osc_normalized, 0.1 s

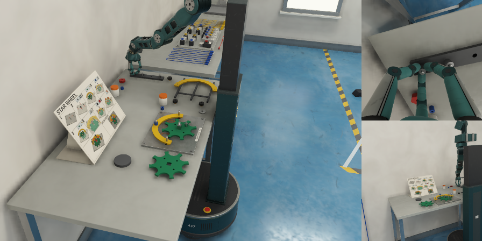R 547 -305 28, 0 0 -100, -72 69 0, 10, tips 0 -12 152, 12 7 153, -12 7 152. Base. Camera -228 1664 1053, 18 -81 -56, -97 -23 2

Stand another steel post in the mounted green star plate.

[0.000, 0.000, 0.000, 0.000, 0.000, 0.000, 1.00, 0.000, 0.000, 0.000, 0.000, 0.000, 0.000, 0.000, 0.000, 0.000, 0.000, 0.000, 0.000]
